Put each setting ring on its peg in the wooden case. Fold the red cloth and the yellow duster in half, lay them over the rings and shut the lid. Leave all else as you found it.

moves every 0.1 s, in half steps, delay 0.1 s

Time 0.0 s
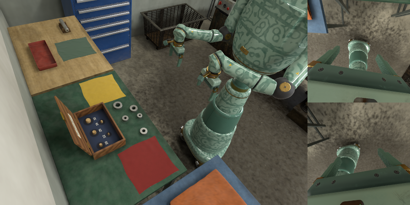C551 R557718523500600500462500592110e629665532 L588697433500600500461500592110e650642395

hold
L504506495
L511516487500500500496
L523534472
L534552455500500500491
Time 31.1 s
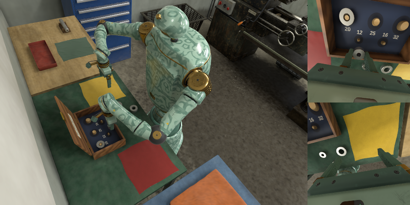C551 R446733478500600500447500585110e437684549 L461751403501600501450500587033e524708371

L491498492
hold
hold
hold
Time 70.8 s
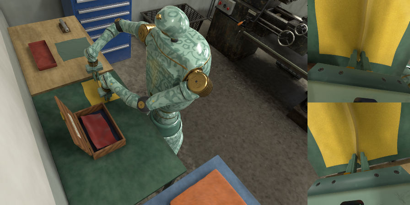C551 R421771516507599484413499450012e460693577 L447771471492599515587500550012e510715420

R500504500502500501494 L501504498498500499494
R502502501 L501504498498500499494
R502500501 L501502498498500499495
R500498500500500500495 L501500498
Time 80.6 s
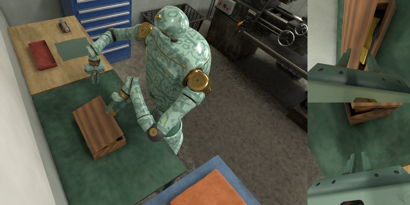C551 R429739478495597476415483450018e449702560 L462739418446577466565564541047e525713375

L508540505
L505532503
L504524500
L503516499
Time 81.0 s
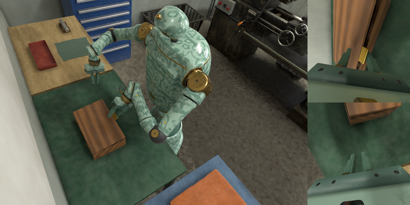C551 R429739478495597476415483450018e450702560 L464749420446577466565564541047e528717376

L502512501499500502500
L502508501
L502504501
L500504500
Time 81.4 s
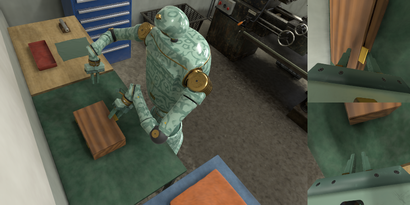C551 R429739478495597476415483450018e450702560 L464752420445576466564565541047e529717376

L500504500
L500504500
L500504500
L502502501
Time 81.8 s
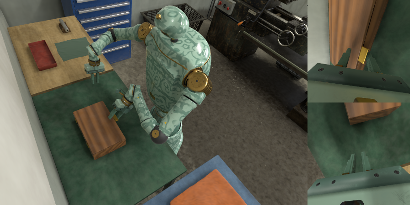C551 R429739478495597476415483450018e450702560 L464753420445576466564564541047e529718376

L502502501
L503504502
hold
L503500502
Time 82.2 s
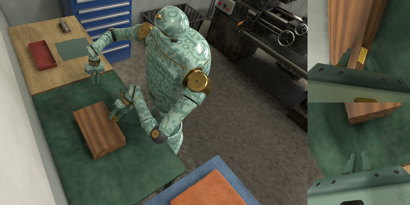C551 R429739478495597476415483450018e450702560 L464754420445576465564565541046e529718376

hold
hold
hold
L510494504
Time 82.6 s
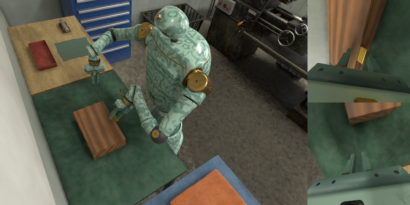C551 R429739478495597476415483450018e450702560 L464754420445576466564565541046e529718376

L521486508
L534474502503500495500e509504496
L546462491506500487500e514500485
L552452466510500480500e522486464
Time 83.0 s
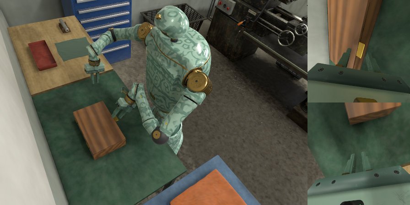C551 R429739478495597476415483450018e450702560 L471749420449579468567561542046e531719375

L553446446516500475500e518452436
L554442435518498471500e517418416
L552444436516498470500
L541454450512498477500
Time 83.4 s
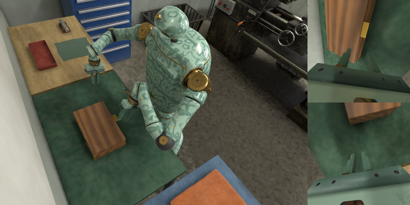C551 R429739478495597476415483450018e450702560 L482737408465591478577542549046e536706360

L526470469509500485500
L512484484
hold
hold
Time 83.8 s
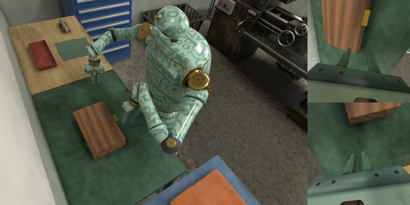C551 R429739478495597476415483450018e450702560 L486733404471594482579535550046e539701355

hold
hold
hold
hold
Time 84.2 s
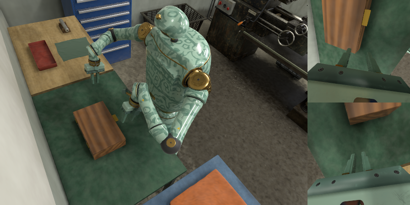C551 R429739478495597476415483450018e450702560 L486733404471594482579534550046e539701355

hold
hold
hold
hold
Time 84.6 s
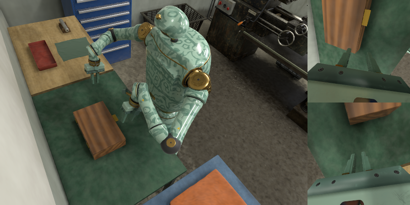C551 R429739478495597476415483450018e450702560 L486733404471594482579534550046e539701355

done
